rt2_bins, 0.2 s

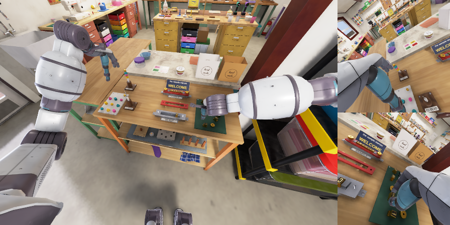R 612 -192 902, 0 0 -100, 95 -30 0, 3, tips 22 40 153, 24 74 155, 9 53 89. L 763 381 1098, 0 0 -100, -100 0 0, 119, tips 21 13 152, 30 -130 154, 6 -130 154. Base. Camera 168 4 1477, 62 4 -79, 6 -100 0

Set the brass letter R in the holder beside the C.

0 132 154 143 128 131 132 255 128 128 128 128 127 128 128 128 126 128 128 128 128 128 128 0 128 128 128 128 128 128 128 128 128 128 128 128
